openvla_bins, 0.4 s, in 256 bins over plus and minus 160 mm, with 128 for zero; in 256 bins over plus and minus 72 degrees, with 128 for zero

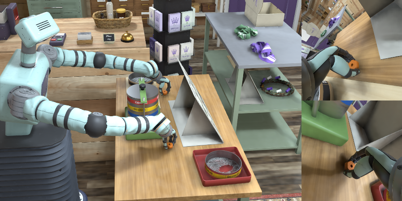R 82 202 1726, 1 86 51, 56 -42 71, 26, tips 13 19 104, 17 57 105, 3 58 105. L 79 -46 2147, 1 86 51, -77 33 -55, 26, tips 13 -21 104, 17 -59 105, 3 -59 105. Base. Camera 1847, -1 -86 -51

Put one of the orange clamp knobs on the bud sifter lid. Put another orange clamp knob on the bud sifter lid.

128 110 117 128 128 128 35 128 128 128 128 128 128 128 128 128 128 110 118 128 128 128 35 128 128 128 128 128 128 128 128 128 128 128 128
